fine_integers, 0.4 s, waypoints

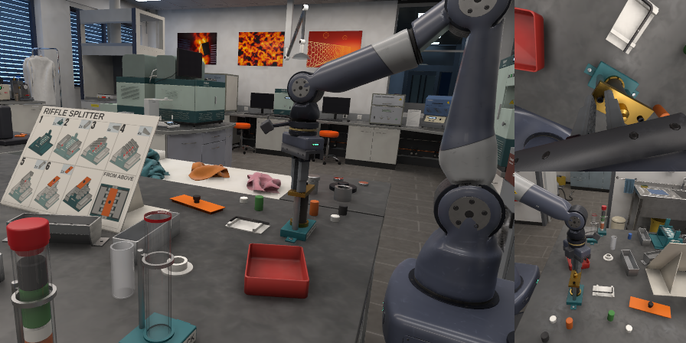R 404 8 129, 0 0 -100, 78 -62 0, 16. Base. Camera 126 781 341, 44 -87 -22, -89 -46 5
40387,767,12902,28231,13677,-19,1581,0,0,0

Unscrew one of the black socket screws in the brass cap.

40393,794,12932,31366,-1088,38,1580,-10,-4,-1
